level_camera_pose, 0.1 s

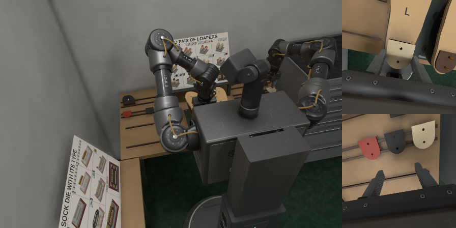R 532 965 1192, -2 100 7, 99 0 17, 69. L 100 863 888, -4 97 23, 99 0 17, 56. Base. Camera 1057, -5 70 72, 100 7 0
R633741548498600507599500517069 L525716472496597523599500517056 B500500500

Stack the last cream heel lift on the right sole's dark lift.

R642746557499600507599500517069 L525716472496597523599500517046
